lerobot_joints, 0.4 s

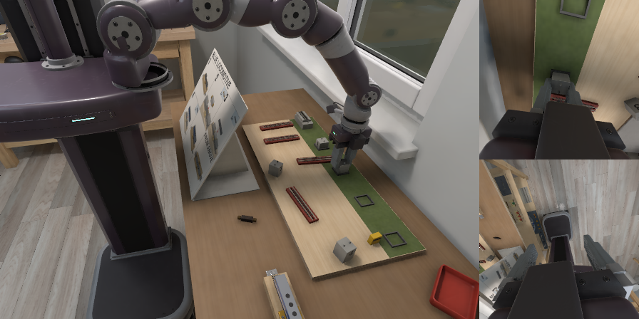R joints -23 3 5 117 0 55 23, 343 -67 384, 0 0 -100, 0 -100 0, 94. L joints 82 74 10 55 -1 41 -80, 134 701 45, -1 0 -100, 2 -100 0, 31. Torso joints 802. Base. Camera 687 267 576, -75 17 -64, 22 98 1
{"right_j1.pos": -22.9, "right_j2.pos": 3.0, "right_j3.pos": 5.5, "right_j4.pos": 116.8, "right_j5.pos": 0.1, "right_j6.pos": 54.7, "right_j7.pos": 22.9, "right_grip.pos": 100, "left_j1.pos": 81.7, "left_j2.pos": 73.7, "left_j3.pos": 10.1, "left_j4.pos": 55.4, "left_j5.pos": -0.6, "left_j6.pos": 41.0, "left_j7.pos": -80.0, "left_grip.pos": 33, "t1.pos": 802.3, "forward.pos": 0.0, "left.pos": 0.0, "turn_left.pos": 0.0}

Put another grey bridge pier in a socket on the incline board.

{"right_j1.pos": -23.0, "right_j2.pos": 3.0, "right_j3.pos": 5.5, "right_j4.pos": 116.8, "right_j5.pos": 0.1, "right_j6.pos": 54.7, "right_j7.pos": 22.9, "right_grip.pos": 100, "left_j1.pos": 81.7, "left_j2.pos": 74.6, "left_j3.pos": 10.1, "left_j4.pos": 54.7, "left_j5.pos": -0.6, "left_j6.pos": 40.7, "left_j7.pos": -80.1, "left_grip.pos": 22, "t1.pos": 802.3, "forward.pos": 0.0, "left.pos": 0.0, "turn_left.pos": 0.0}
